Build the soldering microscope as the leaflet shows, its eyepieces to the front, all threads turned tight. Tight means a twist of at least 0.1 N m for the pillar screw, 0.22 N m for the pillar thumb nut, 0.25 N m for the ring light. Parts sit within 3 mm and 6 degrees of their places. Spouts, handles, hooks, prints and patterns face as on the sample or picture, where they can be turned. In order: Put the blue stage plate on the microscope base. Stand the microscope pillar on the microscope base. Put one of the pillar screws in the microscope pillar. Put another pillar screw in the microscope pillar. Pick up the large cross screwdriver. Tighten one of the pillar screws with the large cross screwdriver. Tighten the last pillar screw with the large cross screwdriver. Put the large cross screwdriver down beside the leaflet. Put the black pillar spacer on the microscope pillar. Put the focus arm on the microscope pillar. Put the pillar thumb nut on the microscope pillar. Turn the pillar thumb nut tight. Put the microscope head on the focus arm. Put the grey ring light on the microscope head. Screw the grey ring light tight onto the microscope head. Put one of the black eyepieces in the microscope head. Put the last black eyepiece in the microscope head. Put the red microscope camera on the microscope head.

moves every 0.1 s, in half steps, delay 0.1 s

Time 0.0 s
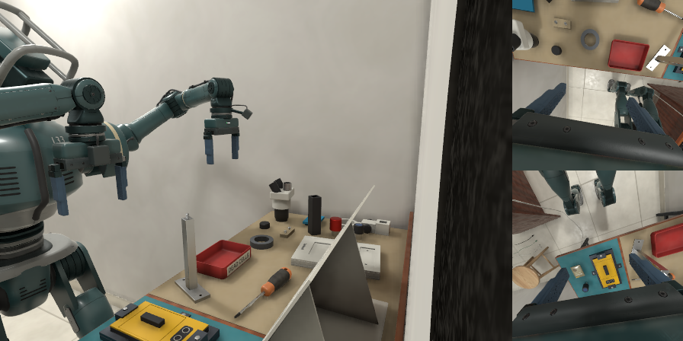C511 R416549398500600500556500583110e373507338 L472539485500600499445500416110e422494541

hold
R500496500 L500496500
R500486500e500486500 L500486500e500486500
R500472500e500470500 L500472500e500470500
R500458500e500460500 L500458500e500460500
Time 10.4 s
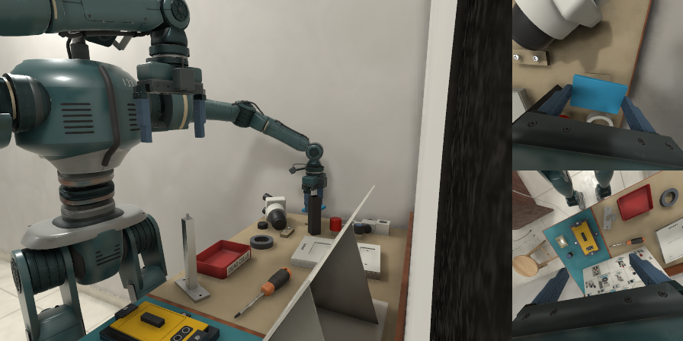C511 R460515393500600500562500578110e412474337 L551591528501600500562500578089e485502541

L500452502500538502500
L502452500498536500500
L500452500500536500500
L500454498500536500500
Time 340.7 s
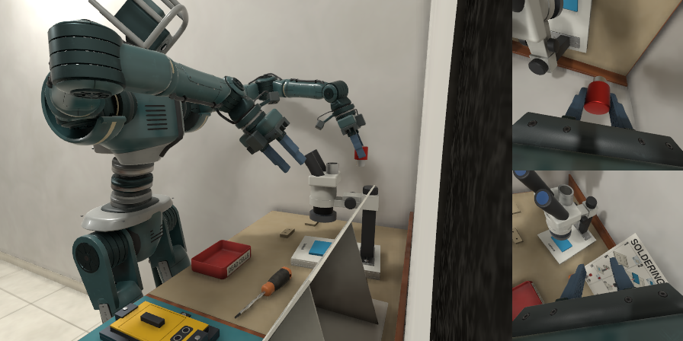C511 R520534422567574506556454431045e443485355 L581534485538591482542501591038e508480550

L476428442500524498500e500472474
L447456428500514498500e497472479
L429478426e496474483
L419492428500504500500e496480487
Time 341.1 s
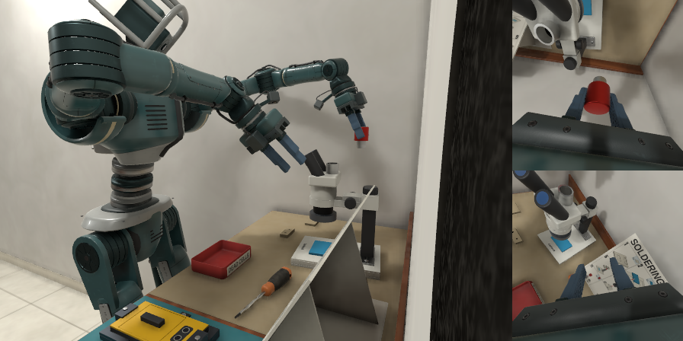C511 R520534422568573506556454431045e443485355 L574520472535591476556500583038e508474545

L412502438498504500500e495480491
L411508445498506500500
L427518460
L449526473500504502500
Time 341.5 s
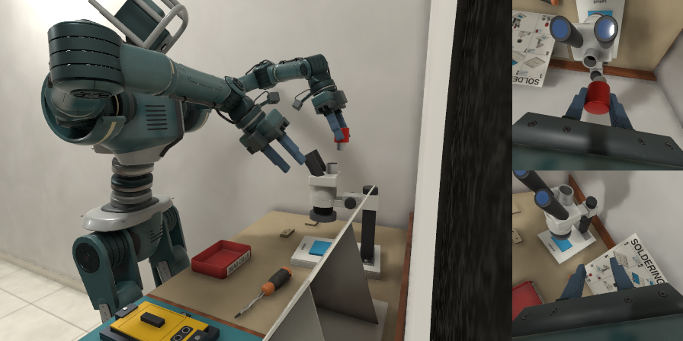C511 R520534422567574506556454431045e443485355 L556521459535590474558500581038e507469543

L476520487
L493508495500502500500
hold
hold
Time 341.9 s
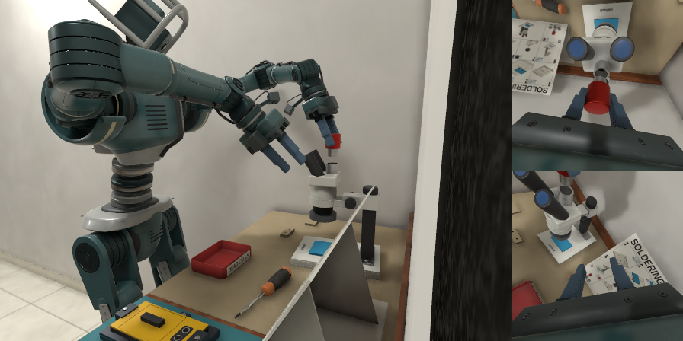C511 R520534422567574506556454431045e443485355 L551524457534590474560501580038e507470542

L502512502
L504524503502500502500
L502528502
L500522500
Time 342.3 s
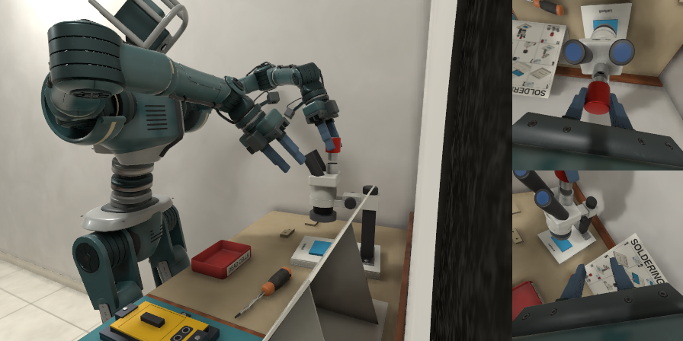C511 R520534422568573506556454431045e443485355 L551527457533591475560500580038e508471542

L500524500
L500528500e502506498
L500526500e502506498
L500518500e502504498
